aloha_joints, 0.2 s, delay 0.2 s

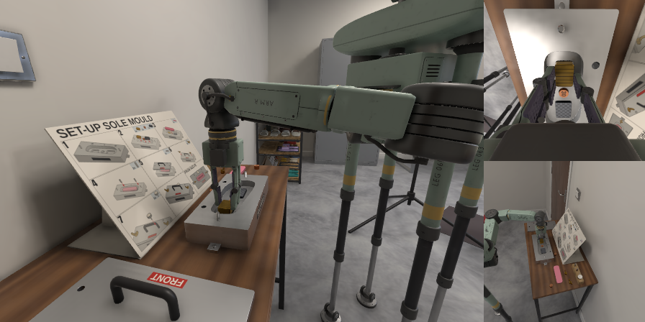R joints -52 97 80 114 79 96 66, 663 -48 865, 0 0 -100, 77 -64 0, 31. Torso joints 594. Base. Camera 826 409 1109, -40 -87 -29, -90 43 -4
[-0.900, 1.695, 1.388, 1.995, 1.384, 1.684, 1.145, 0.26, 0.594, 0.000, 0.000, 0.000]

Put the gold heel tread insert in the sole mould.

[-0.900, 1.689, 1.395, 1.995, 1.388, 1.680, 1.144, 0.00, 0.594, 0.000, 0.000, 0.000]
